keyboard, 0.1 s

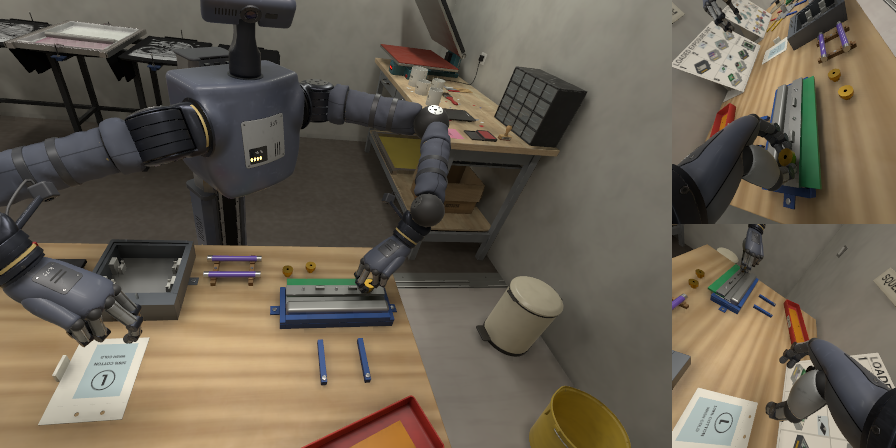R -281 469 296, 0 100 0, 100 -1 -8, 62, tips 15 8 125, 24 86 125, 6 86 125, -10 40 66, -22 39 60. L 164 603 554, 1 100 0, 82 0 57, 21, tips 16 -29 124, 24 -65 125, 6 -65 125, -10 -42 56, -22 -42 51. Base. Camera 670, 8 61 78, 99 -13 0

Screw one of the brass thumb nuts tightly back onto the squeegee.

L> e12 x15
